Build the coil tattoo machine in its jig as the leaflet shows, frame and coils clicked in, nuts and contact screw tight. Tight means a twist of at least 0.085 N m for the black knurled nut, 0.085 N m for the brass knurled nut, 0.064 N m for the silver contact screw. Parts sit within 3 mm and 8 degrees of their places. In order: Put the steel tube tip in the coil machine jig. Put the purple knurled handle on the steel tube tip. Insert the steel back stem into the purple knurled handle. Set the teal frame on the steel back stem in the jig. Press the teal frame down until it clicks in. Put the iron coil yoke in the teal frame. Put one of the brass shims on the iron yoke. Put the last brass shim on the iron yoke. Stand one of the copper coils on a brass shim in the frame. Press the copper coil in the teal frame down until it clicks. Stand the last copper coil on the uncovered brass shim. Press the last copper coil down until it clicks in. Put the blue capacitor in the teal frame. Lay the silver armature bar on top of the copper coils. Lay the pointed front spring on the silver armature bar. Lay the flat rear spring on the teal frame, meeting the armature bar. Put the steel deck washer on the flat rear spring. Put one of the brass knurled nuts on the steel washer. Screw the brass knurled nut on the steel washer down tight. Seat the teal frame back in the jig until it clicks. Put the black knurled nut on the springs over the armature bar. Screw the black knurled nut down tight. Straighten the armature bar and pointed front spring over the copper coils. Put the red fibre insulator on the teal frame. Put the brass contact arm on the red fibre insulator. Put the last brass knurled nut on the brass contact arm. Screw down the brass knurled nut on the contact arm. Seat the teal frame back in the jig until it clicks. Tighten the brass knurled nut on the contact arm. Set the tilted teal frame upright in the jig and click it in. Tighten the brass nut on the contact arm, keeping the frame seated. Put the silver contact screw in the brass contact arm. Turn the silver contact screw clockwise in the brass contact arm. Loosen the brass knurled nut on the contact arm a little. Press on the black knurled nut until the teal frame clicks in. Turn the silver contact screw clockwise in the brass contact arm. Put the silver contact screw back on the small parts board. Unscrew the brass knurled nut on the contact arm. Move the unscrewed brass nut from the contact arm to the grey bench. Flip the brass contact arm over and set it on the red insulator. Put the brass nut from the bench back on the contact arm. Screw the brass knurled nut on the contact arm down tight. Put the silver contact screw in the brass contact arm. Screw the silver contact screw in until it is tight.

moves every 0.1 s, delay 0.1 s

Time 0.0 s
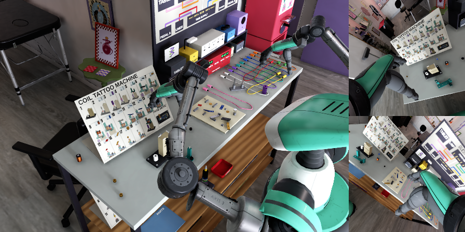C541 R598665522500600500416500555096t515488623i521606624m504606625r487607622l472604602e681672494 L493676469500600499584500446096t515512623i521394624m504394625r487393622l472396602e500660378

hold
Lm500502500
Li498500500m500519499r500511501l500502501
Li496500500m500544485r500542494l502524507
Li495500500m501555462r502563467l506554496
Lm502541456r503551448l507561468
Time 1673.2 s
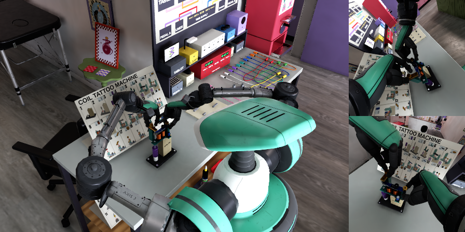C541 R490722497468590469425496566003t515534624i516560626m507544563r490543556l478542551e609690508 L474711487503600503440504420001t504464625i526440625m507456571r491460565l479460557e443669386

Lt509501500i493500500
Lt504495499i497506499
Lt501490498i500511498
Lt500489498i501511498
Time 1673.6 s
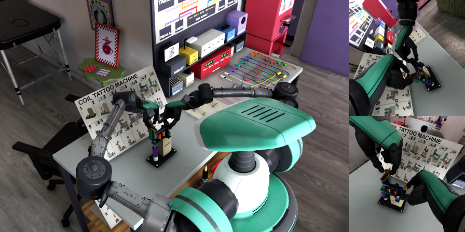C541 R490722497468590469425496566003t515534624i516560626m507544563r490543556l478542551e609690508 L474711487503600503440504420005t516467625i516438625m507456571r491460565l479460557e443669386

Lt498491498
Lt498491498i502509498
Lt498490497i503509497
Lt498490497i504509497
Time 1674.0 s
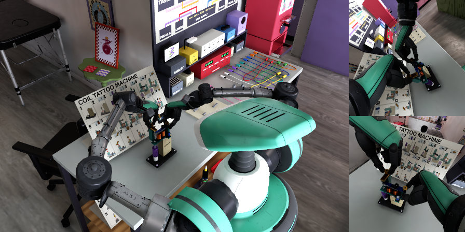C541 R490722497468590469425496566003t515534624i516560626m507544563r490543556l478542551e609690508 L474711487503600503440504420002t515465625i516441626m507456571r491460565l479460557e443669386

Rt503518494i503482493 Lt498489497i504509497
Lt498488498i503510497
hold
Lt500488498i501510497
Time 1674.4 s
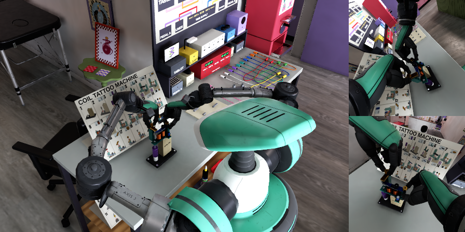C541 R490722497468590469425496566003t515534624i516559626m507544563r490543556l478542551e609690508 L474711487503600503441504420000t510464625i522443625m507456571r491460565l479460557e443669385

Lt501488498i500509498
Lt495498499i503500500
Lt494500499i505497500
Lt496501499i503496500
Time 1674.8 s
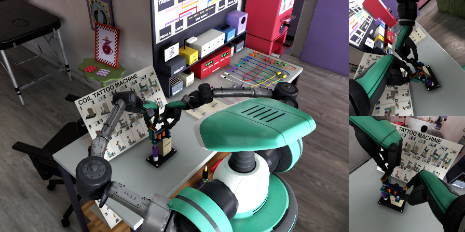C541 R490722497468590469425496566003t515534624i516559626m507544563r490543556l478542551e609690508 L474711487503600503441504420000t507463625i524445626m507456571r491460565l479460557e443669385

Lt502504500i499494500
Lt508507500i492493500
Lt512506500i489494500
Lt510503500i491498500
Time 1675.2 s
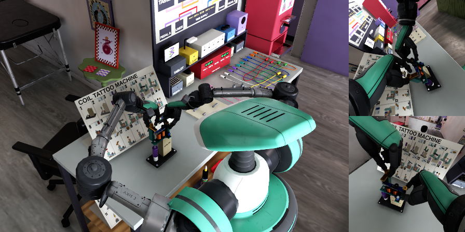C541 R490722497468590469425496566003t516534624i516559626m507544563r490543556l478542551e609690508 L474711487503600503440504420003t506466625i524439625m507456571r491460565l479460557e443669386

Lt506497500i496504500
Lt502491499i499509499
Lt501488498i501512498
Lt498490498
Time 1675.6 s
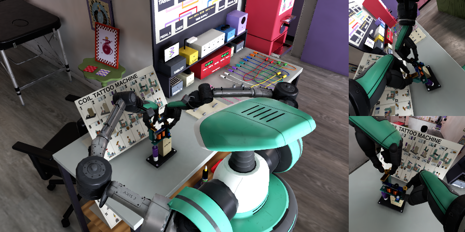C541 R490722497468590469425496566003t516534624i516559626m507544563r490543556l478542551e609690508 L474711487503600503440504420004t516466625i516440625m507456571r491460565l479460557e443669386

hold
L500500500t498491497i503509497
Lt498490497
Lt497489497i504509497
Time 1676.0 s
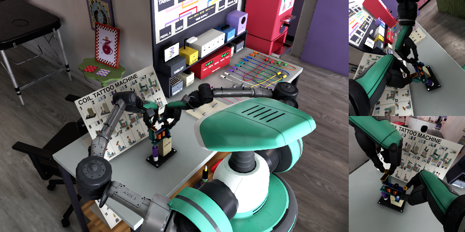C541 R490722497468590469425496566003t516534624i516559626m507544563r490543556l478542551e609690508 L474711487503600503441504420002t514465625i518442626m507456571r491460565l479460557e443669386

Li503510497
Lt498488498i503510497
Lt499488498
Lt500488498i501510497
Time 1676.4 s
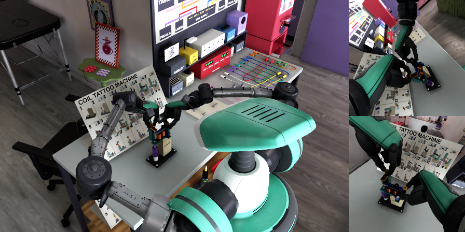C541 R490722497468590469425496566003t515534624i516559626m507544563r490543556l478542551e609690508 L474711487503600503440504420000t509464625i522444625m507456571r491460565l479460557e443669386

Lt497497499i503500500
Lt495500499i505498500
Li504497500
Lt499503500i500495500
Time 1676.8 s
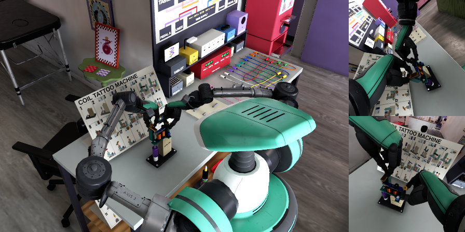C541 R490722497468590469425496566003t516534624i516559626m507544563r490543556l478542551e609690508 L473711487503600503441504420000t503463624i528443625m507456571r491460565l479460557e443669386

Lt505506500i494494500
Lt511506500i490494500
Lt512505500i490496500
Lt508500500i494501500
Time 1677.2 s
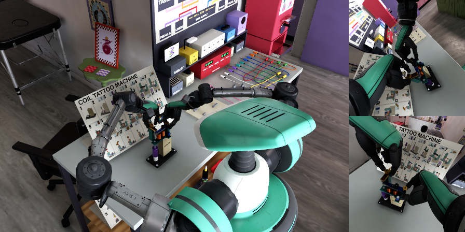C541 R490722497468590469425496566003t516534624i516559626m507544563r490543556l478542551e609690508 L473711487503600503440504420007t511468625i520437625m507456571r491460565l479460557e443669386

Lt503493499i498507499
Lt501489498i501511498
Lt498489498i501510498
hold
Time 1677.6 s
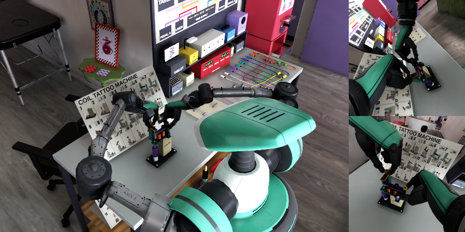C541 R490722497468590469425496566003t515534624i516559626m507544563r490543556l478542551e609690508 L473711487503600503440504420002t516465625i516441625m507456571r491460565l479460557e443669386

Lt498491498i502509498
Lt498490498
Li504509497
Lt497489498i503510497
Lt498488497i503510497
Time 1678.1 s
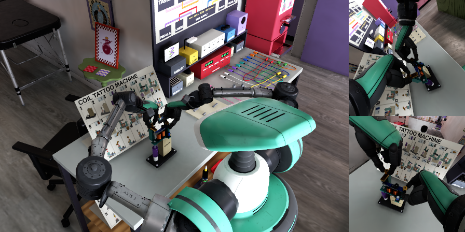C541 R490722497468590469425496566003t516534624i516559626m507544563r490543556l478542551e609690508 L474711487503600503441504420002t513465625i518442626m507456571r491460565l479460557e443669386

Li502510497
Lt500487498
Lt496496500i502501500
Lt495498499i504499500
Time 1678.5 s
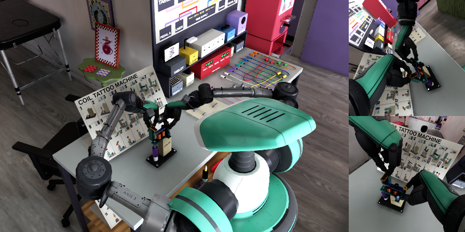C541 R490722497468590469425496566003t515534624i516559626m507544563r490543556l478542551e609690508 L474711487503600503441504420000t508463625i523445625m507456571r491460565l479460557e443669386

Lt495500499i505497500
Lt498502499i502497500
Lt504506500i497494500
Lt509507500i491494500
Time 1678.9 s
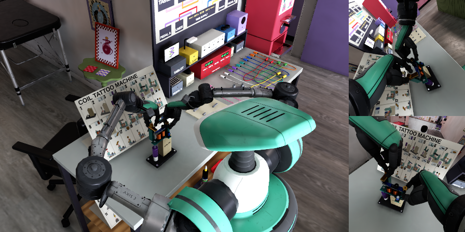C541 R490722497468590469425496565003t516534624i516559626m507544563r490543556l478542551e609690508 L473711487503600503440504420000t503463625i528442625m507456571r491460565l479460557e443669386

Lt512506500i489495500
Lt509501500i492499500
Lt505496499i497505499
Lt502490498i500510498
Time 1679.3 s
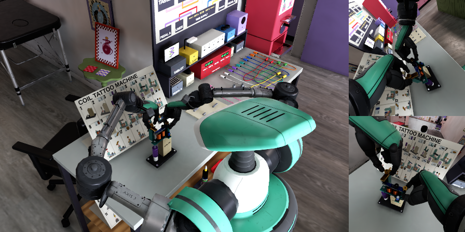C541 R490722497468590469425496566003t516534624i516559626m507544563r490543556l478542551e609690508 L474711487503600503440504420008t515469625i516436626m507456571r491460565l479460557e443669386

Lt501489498i501511498
Lt498490498
Li502509498
Lt498490498
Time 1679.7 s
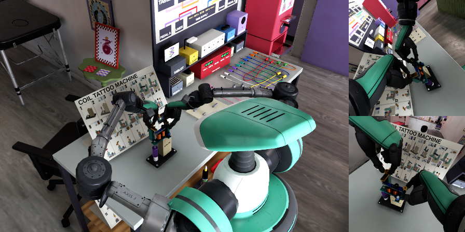C541 R490722497468590469425496566003t515534624i516559626m507544563r490543556l478542551e609690508 L473711487503600503440504420002t516465625i516441625m507456571r491460565l479460557e443669386

Lt497490498i503509497
Lt497489498i504509497
Lt497488497i504510497
Lt499488498
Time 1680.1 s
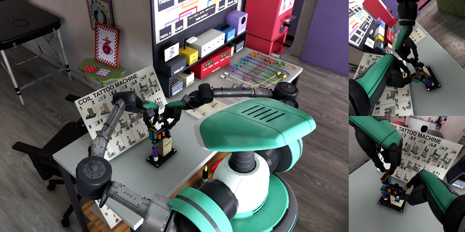C541 R490722497468590469425496566003t515534624i516559626m507544563r490543556l478542551e609690508 L474711487503600503441504420001t512465625i519442626m507456571r491460565l479460557e443669386

Lt500488498i501510498
Lt501488498
Lt496497499i503500500
Lt495500499i505498499
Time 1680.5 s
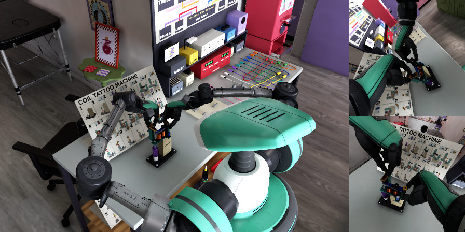C541 R490722497468590469425496566003t515534624i516559626m507544563r490543556l478542551e609690508 L474711487503600503441504420000t507462626i524445626m507456571r491460565l479460557e443669385

Lt496501500i504496500
Lt501504500i500495500
Lt507506500i493493500
Lt511506500i489494500
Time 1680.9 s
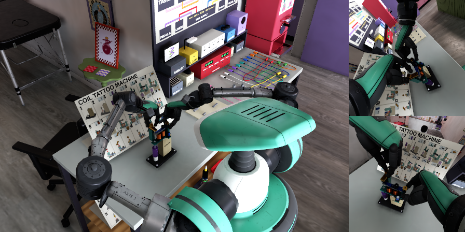C541 R490722497468590469425496565003t516534624i516559626m507544563r490543556l478542551e609690508 L473711487503600503440504420000t503464625i527442626m507456571r491460565l479460557e443669386

Lt510503499i490497500
Lt507498499i495503499
Rt502517494 Lt503493499i499508499
Lt501489498i501511498
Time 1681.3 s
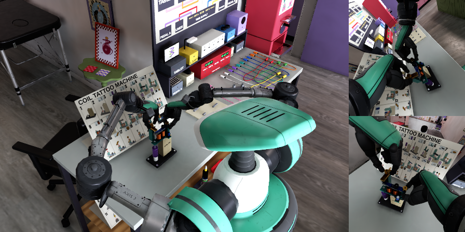C541 R490722497468590469425496566003t516534624i516559626m507544563r490543556l478542551e609690508 L474711487503600503440504420005t516467625i516438625m507456571r491460565l479460557e443669386

Lt498490498i501510498
hold
Lt498491498i502509498
Lt498490498i503509498
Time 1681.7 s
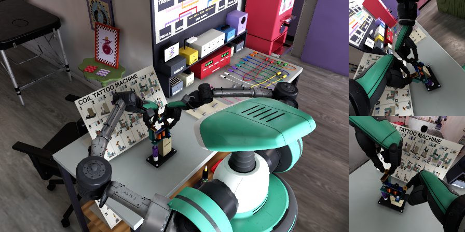C541 R490722497468590469425496566003t515534624i516559626m507544563r490543556l478542551e609690508 L474711487503600503440504420002t515465625i516441625m507456571r491460565l479460557e443669386

Li504509497
Lt498488498i504510497
Lt498488498i503510497
Li502510497
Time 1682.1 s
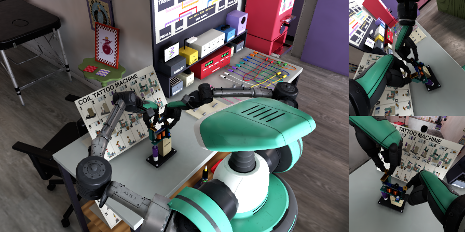C541 R490722497468590469425496566003t515534624i516559626m507544563r490543556l478542551e609690508 L473711487503600503441504420000t511465626i521443626m507456571r491460565l479460557e443669386

Lt501488497
Lt497497499i503501500
Lt495499499i504498500
Lt495500500i505497500
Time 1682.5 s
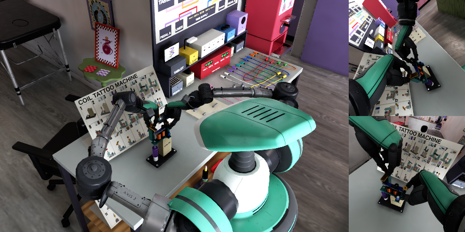C541 R490722497468590469425496566003t515534624i516559626m507544563r490543556l478542551e609690508 L473711487503600503441504420000t506463625i525445626m507456571r491460565l479460557e443669385

Lt498502500i501496500
Lt505505500i496494500
Lt510506500i490494500
Lt512506500i489496500
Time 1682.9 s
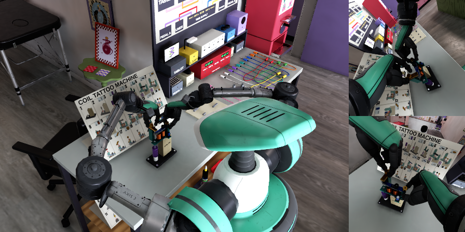C541 R490722497468590469425496566003t515534624i516559626m507544563r490543556l478542551e609690508 L473711487503600503440504420003t506465625i525439625m507456571r491460565l479460557e443669386

Lt508501500i492500500
Lt504495499i497506499
Lt502489498i501511498
Lt501489498i502511498
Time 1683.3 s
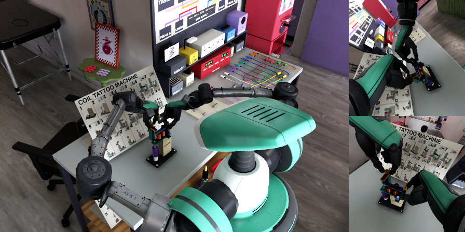C541 R490722497468590469425496566003t515534624i516559626m507544563r490543556l478542551e609690508 L473711487503600503440504420004t516466625i516440625m507456571r491460565l479460557e443669386

Lt498491498
Lt498491498
Lt497490497i502509497
Li503509497
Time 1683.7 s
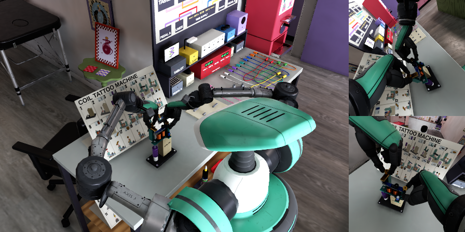C541 R490722497468590469425496566003t515534624i516559626m507544563r490543556l478542551e609690508 L474711487503600503440504420002t514465625i516441626m507456571r491460565l479460557e443669386

Lt497489497i504509497
Lt498488498i504510497
L500500500t499488498
Lt500488498i501510497
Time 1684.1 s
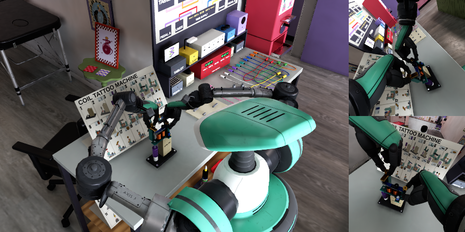C541 R490722497468590469425496566003t515534624i516559626m507544563r490543556l478542551e609690508 L473711487503600503441504420000t510464625i522443625m507456571r491460565l479460557e443669386

Lt501488498
Lt496498499i504500500
Lt495500499i505497500
Lt496502499i503496500
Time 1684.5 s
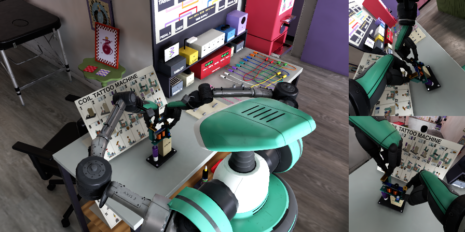C541 R490722497468590469425496566003t515534624i516559626m507544563r490543556l478542551e609690508 L473711487503600503441504420000t504462625i526444625m507456571r491460565l479460557e443669385

Lt501505500i498494500
Lt508507500i492494500
Lt512506500i489495500
Lt510502500i491498500
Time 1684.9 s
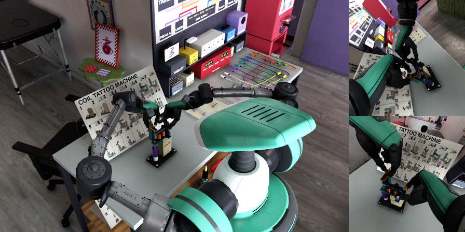C541 R490722497468590469425496566003t515534624i516559626m507544563r490543556l478542551e609690508 L473711487503600503440504420006t508467625i522438625m507456571r491460565l479460557e443669386

Lt506497500i496503500
Lt503491499i500509499
Lt501488498i501512498
Lt498490498
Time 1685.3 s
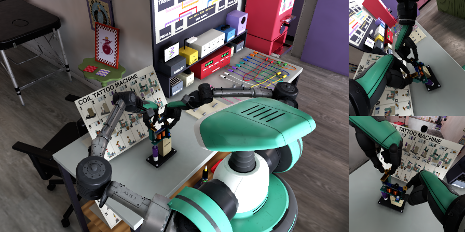C541 R490722497468590469425496566003t515534624i516559626m507544563r490543556l478542551e609690508 L473711487503600503440504420003t516466625i516441625m507456571r491460565l479460557e443669386

Li502509498
hold
Lt498490497i503509497
Lt497489498i503509497
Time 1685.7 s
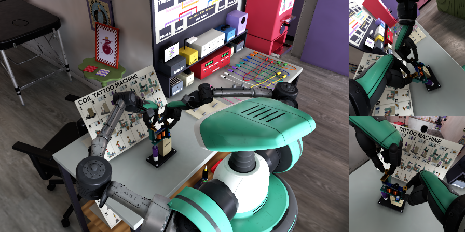C541 R490722497468590469425496566003t515534624i516559626m507544563r490543556l478542551e609690508 L474711487503600503440504420002t514465625i517442626m507456571r491460565l479460557e443669386

Lt497488498i504510497
hold
Lt500488497i502510497
Lt501488498
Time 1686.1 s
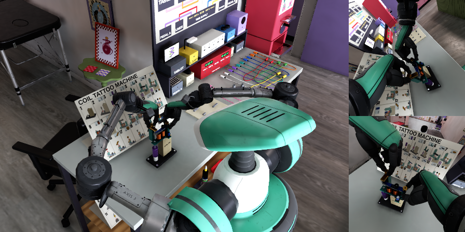C541 R490722497468590469425496566003t515534624i516559626m507544563r490543556l478542551e609690508 L473711487503600503441504420000t509463626i522443626m507456571r491460565l479460557e443669386

Lt497497500i503501500
Lt495500499i504498500
Li504497500
Lt500503499i501495500
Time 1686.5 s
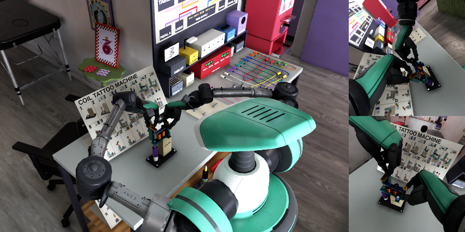C541 R490722497468590469425496566003t515534624i516559626m507544563r490543556l478542551e609690508 L473711487503600503441504420000t504462625i526444626m507456571r491460565l479460557e443669386

Lt506506500i495494500
Lt511507500i490494500
Lt511505500i489496500
Lt507500500i493501500
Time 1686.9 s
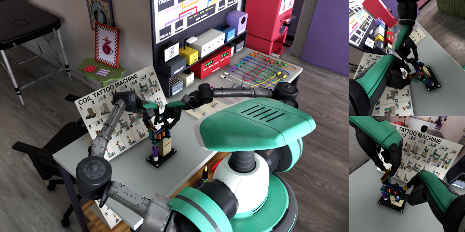C541 R490722497468590469425496566003t515534624i516559626m507544563r490543556l478542551e609690508 L473711487503600503440504420007t511468625i520437626m507456571r491460565l479460557e443669386

Lt503493499i498507499
Lt501489498i501512498
Lt499490498i502511498
Lt498491498
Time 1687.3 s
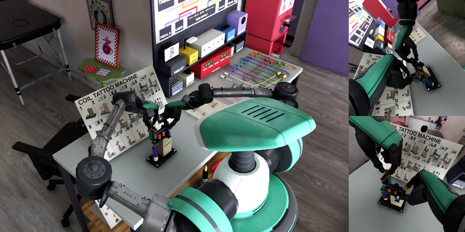C541 R490722497468590469425496566003t515534624i516559626m507544563r490543556l478542551e609690508 L473711487503600503440504420002t516465625i516441625m507456571r491460565l479460557e443669386

Lt498491498
Lt498490498i503509497
Lt498489498
Lt498489498i504509497
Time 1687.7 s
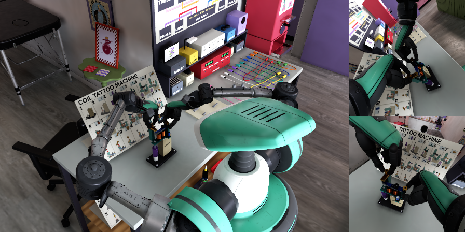C541 R490722497468590469425496566003t515534624i516559626m507544563r490543556l478542551e609690508 L474711487503600503441504420002t513465625i518442626m507456571r491460565l479460557e443669386

Lt498488498i503510497
Li503510497
Lt500488498i501510497
Lt497497499i502502500
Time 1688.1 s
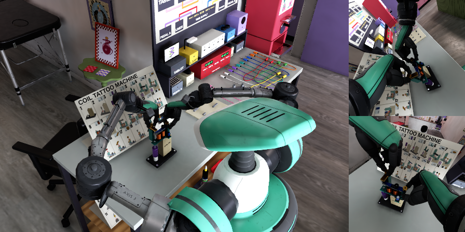C541 R490722497468590469425496566003t515534624i516559626m507544563r490543556l478542551e609690508 L473711487503600503441504420000t508463626i523444625m507456571r491460565l479460557e443669386

Lt496499499i503499500
Lt495501499i504497500
Lt498502500i502496500
Lt503505500i497494500
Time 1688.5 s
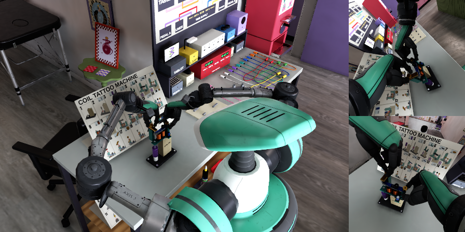C541 R490722497468590469425496566003t515534624i516559626m507544563r490543556l478542551e609690508 L473711487503600503441504420000t503463625i527443625m507456571r491460565l479460557e443669386

Lt509506500i491494500
Lt512505500i489495500
Lt509502500i492499500
Lt505496499i497505499
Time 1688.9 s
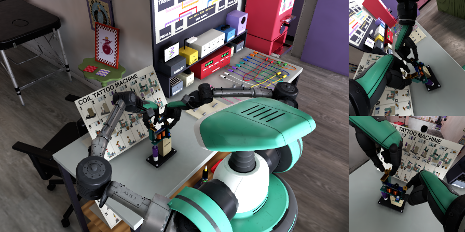C541 R490722497468590469425496566003t515534624i516559626m507544563r490543556l478542551e609690508 L473711487503600503440504420008t515469625i516436626m507456571r491460565l479460557e443669386

Lt502490498i500510498
Lt501488498i501511498
Lt498490498i501509498
Li502509498
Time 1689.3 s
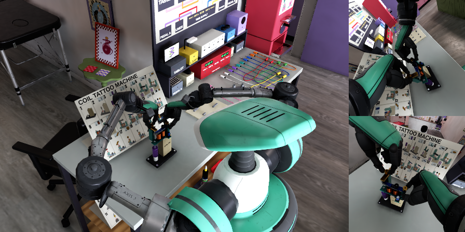C541 R490722497468590469425496566003t515534624i516559626m507544563r490543556l478542551e609690508 L473711487503600503440504420002t516465625i516441625m507456571r491460565l479460557e443669386

Lt498491498
Lt498490497i504509497
Lt497489497
Lt498488498i504510497
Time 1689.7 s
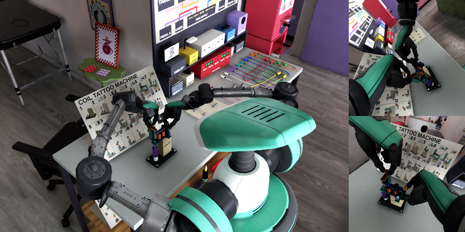C541 R490722497468590469425496566003t515534624i516559626m507544563r490543556l478542551e609690508 L473711487503600503441504420001t513465625i518442626m507456571r491460565l479460557e443669386

Lt498488498
Lt500488498i502510497
Lt501488498
Lt497498499i503500500
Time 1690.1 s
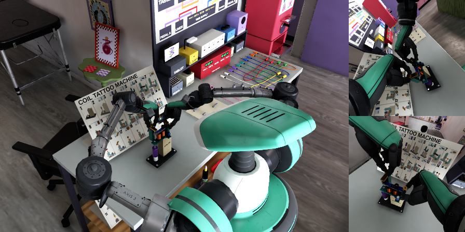C541 R490722497468590469425496566003t515534624i516559626m507544563r490543556l478542551e609690508 L473711487503600503441504420000t508463625i524445625m507456571r491460565l479460557e443669386

Lt495500499i504497500
Lt496501500
Lt500504500i499495500
Lt507506500i493493500
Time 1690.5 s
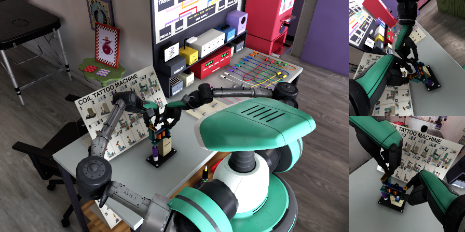C541 R490722497468590469425496566003t515534624i516559626m507544563r490543556l478542551e609690508 L473711487503600503440504420000t503463625i528443625m507456571r491460565l479460557e443669386

Lt511506500i489494501
Lt511503499i491497500
Lt507498499i495503499
Lt503493499i499508499
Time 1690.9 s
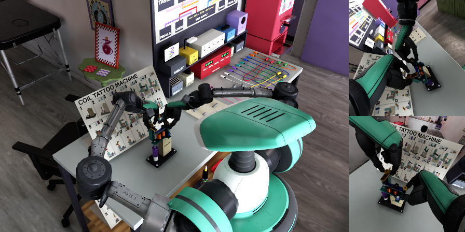C541 R490722497468590469425496566003t515534624i516559626m507544563r490543556l478542551e609690508 L474711487503600503440504420006t516468625i516437625m507456571r491460565l479460557e443669386

Lt501489498i501511498
Lt498490498i501510498
hold
Lt498491498i502509498
Lt498490498i503509498
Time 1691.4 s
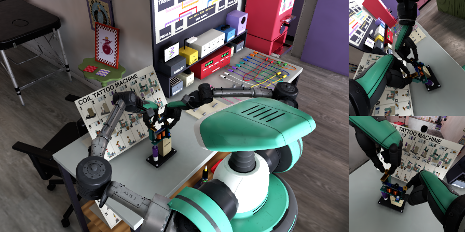C541 R490722497468590469425496566003t515534624i516559626m507544563r490543556l478542551e609690508 L474711487503600503440504420002t514465625i516441626m507456571r491460565l479460557e443669386

Lt498489498i504509498
Lt498488498i504509497
Lt498488498i503510497
Lt499488498i502510497
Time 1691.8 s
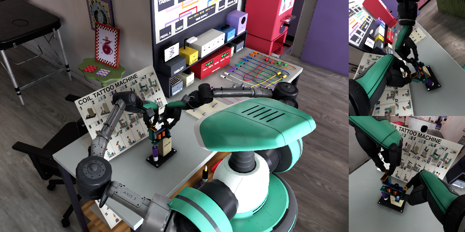C541 R490722497468590469425496566003t515534624i516559626m507544563r490543556l478542551e609690508 L473711487503600503441504420000t511464626i521443626m507456571r491460565l479460557e443669386

Lt500488497i501510497
Lt496497499i502501500
Lt495499499i503498500
Lt495501500i504497500
